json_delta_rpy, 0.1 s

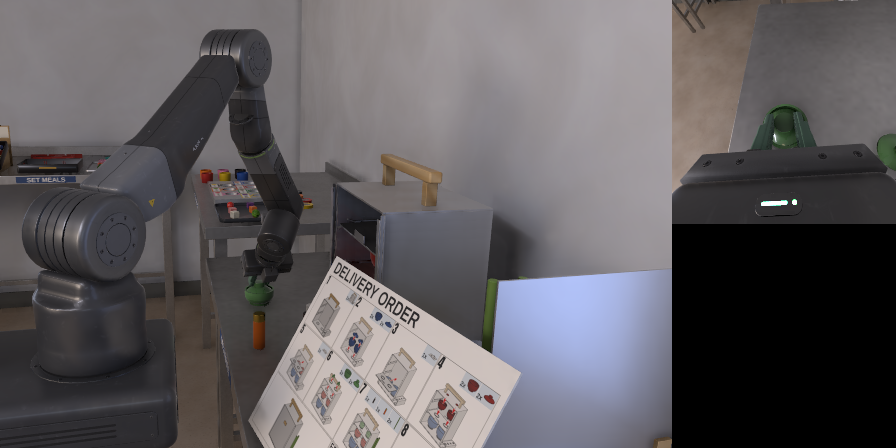R 377 520 820, -7 70 -71, 99 11 0, 28. Base. Camera 169 -844 1306, 27 93 -24, 96 -27 3

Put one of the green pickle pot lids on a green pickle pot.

{"arm": {"grip": 0.36}}
